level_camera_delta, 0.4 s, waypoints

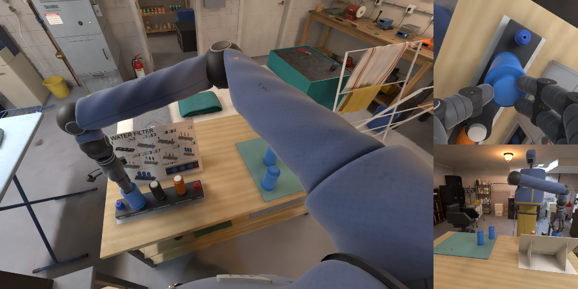R -377 680 380, 0 100 1, -66 -1 75, 26, tips 0 -26 175, 15 23 177, -15 22 178. Head -9 48. Camera 887, 0 74 67, 100 0 0

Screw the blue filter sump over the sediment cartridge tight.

R499500500500506500485t500523491i500482494m500481493 E500500
